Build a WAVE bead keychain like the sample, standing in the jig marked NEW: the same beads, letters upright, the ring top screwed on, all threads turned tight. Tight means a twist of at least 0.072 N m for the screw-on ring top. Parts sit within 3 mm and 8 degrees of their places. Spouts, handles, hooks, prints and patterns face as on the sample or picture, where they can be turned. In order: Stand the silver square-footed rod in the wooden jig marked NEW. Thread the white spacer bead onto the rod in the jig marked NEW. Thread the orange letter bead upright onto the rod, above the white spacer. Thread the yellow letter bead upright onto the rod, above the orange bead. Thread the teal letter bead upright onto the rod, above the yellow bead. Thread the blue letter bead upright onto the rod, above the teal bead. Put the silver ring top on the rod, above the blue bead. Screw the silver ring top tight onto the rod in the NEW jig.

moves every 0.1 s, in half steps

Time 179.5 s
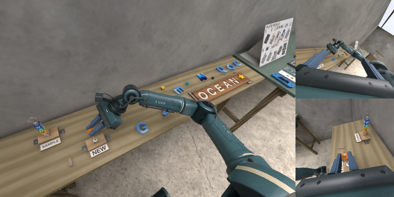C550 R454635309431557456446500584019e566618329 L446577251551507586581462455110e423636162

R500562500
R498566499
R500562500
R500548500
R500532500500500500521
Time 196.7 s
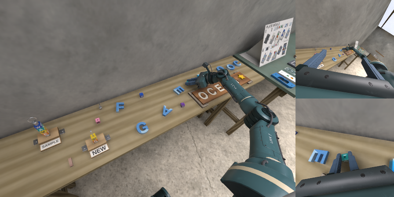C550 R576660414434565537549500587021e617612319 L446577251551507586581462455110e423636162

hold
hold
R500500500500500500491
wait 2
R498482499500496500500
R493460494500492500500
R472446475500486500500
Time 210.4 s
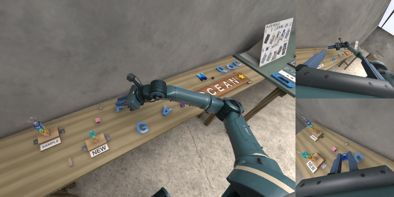C550 R476635348425564517522499598019e590613330 L446577251551507586581462455110e423636162

R455478434500464500500
R455478432500464500500
R455478432500462500500
R457478433500462500500
R457478433498462499500
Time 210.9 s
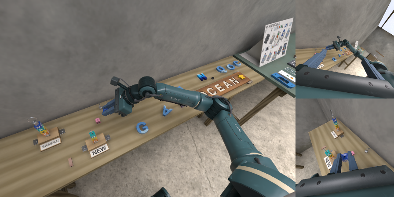C550 R463629329424564489485500599019e579613331 L446577251551507586581462455110e423636162

R457478433500462500500
R459480434500462500500
R461482436500464500500
R463482441500466500500
R469486449500470500500
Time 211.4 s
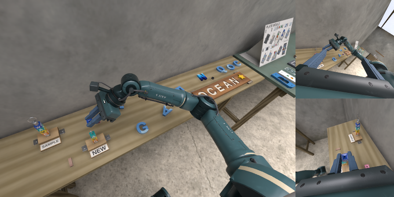C550 R453624312432565465454500589019e563612330 L446577251551507586581462455110e423636162

R481496467500478500500
R490504485499486502500
R497506495
hold
hold
hold
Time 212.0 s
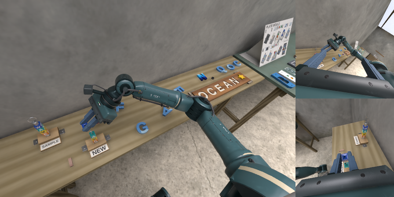C550 R451624309435564459447500585019e558612329 L446577251551507586581462455110e423636162

R500500500501500498500
hold
R500500500
hold
hold
R508506500
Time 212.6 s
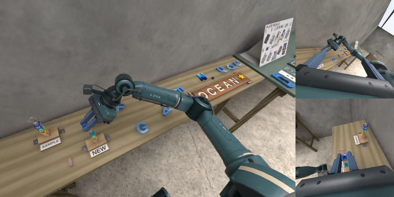C550 R451624309435564459447500584019e558612329 L446577251551507586581462455110e423636162

R515510500
R516516503
R510518501
R506518500
R502516501
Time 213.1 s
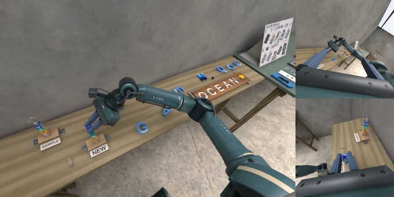C550 R454628309435564459447500585019e562614329 L446577251551507586581462455110e423636162

R499516502
R500514500
R500508500
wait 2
R500500500
R500502500
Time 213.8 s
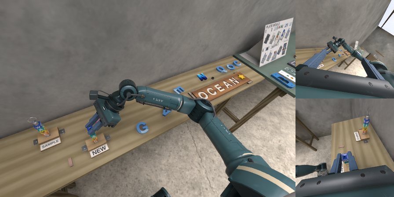C550 R454631309435564459447500584019e562616329 L446577251551507586581462455110e423636162

R500514500
R500524500
R500526500
R500522500500500500521
hold
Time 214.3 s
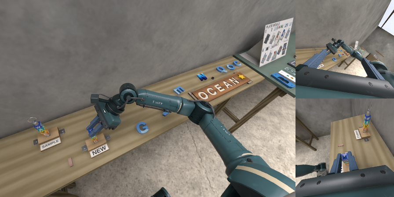C550 R454636309435564459446500584023e563618328 L446577251551507586581462455110e423636162

R499504502
hold
R500500500
hold
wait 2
R516496509
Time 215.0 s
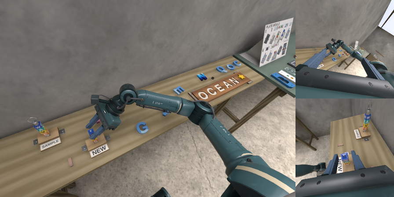C550 R454636309435564459446500584040e563618328 L446577251551507586581462455110e423636162

R531492522502498501500
R538492534509492498500
R534494541516484496500
R521500542523478494500
R508504538527474493500
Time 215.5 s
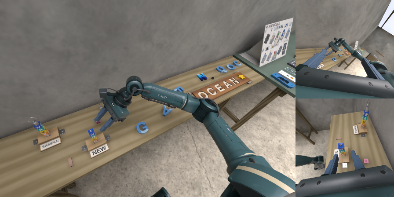C550 R462635318441570460438493579040e567615330 L446577251551507586581462455110e423636162

R497508532527474493500
R495508532527474493500
R494510534529474492500
R493510531529474492500
R491508531529474494500
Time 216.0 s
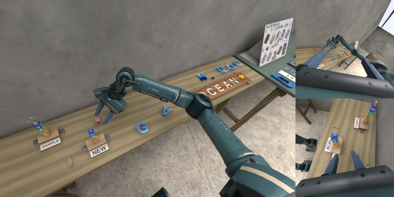C550 R461637326455582466421480558040e557609330 L446577251551507586581462455110e423636162

R491508531527474493500
R491508531527474493500
R489510530529476494500
R488510532529476494500
R488510532527474493500
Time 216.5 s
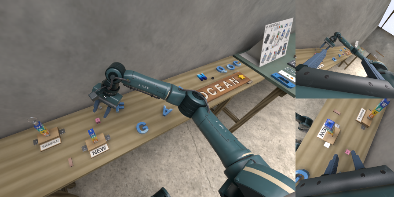C550 R458640334466592479409473532040e548603328 L446577251551507586581462455110e423636162

R489508530527474493500
R489508530529474494500
R486506531529474494500
R486508531527474493500
R486508531527474493500
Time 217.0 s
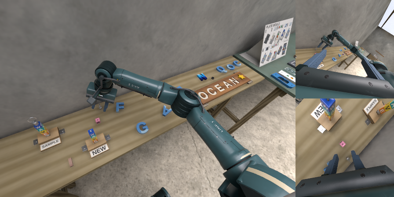C550 R455642342475597495403475502040e540599324 L446577251551507586581462455110e423636162

R488510532529476494500
R488510532529476494500
R489508530529474494500
R489508530527474493500
R487510530527474493500
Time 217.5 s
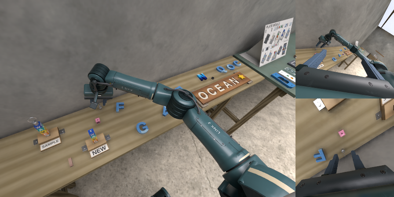C550 R452644351479597514405483474040e535597321 L446577251551507586581462455110e423636162

R487514530529474494500
R490516528529474494500
R491518522525476495500
R492516519522480496500
R496514513516486496500
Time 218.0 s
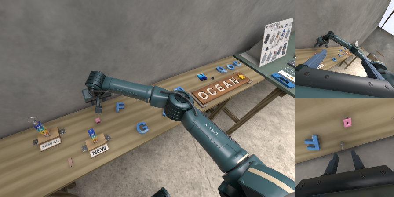C550 R449648357479593531413496451040e534598320 L446577251551507586581462455110e423636162

R498508508511490497500
R499504504
hold
hold
hold
R502516499500500500494
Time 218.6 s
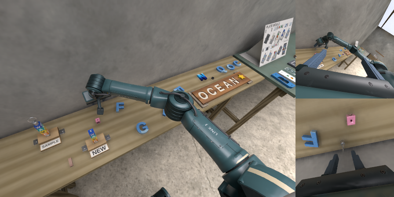C550 R449649358479591535415500447040e534598320 L446577251551507586581462455110e423636162

R504530499
R504542501
R500542500
R499540498
R500530500
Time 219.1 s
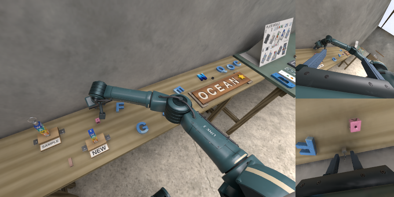C550 R449659358479591535415500447034e534603320 L446577251551507586581462455110e423636162

R500516500
R500506500
hold
R500500500500500500475
hold
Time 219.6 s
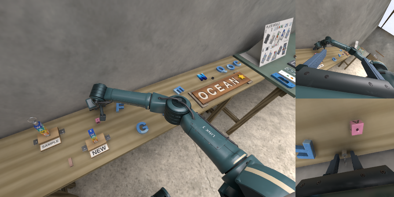C550 R450661358479591535415500447032e534604320 L446577251551507586581462455110e423636162

hold
hold
hold
hold
R500500500500500500495
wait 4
R500480500500506500500
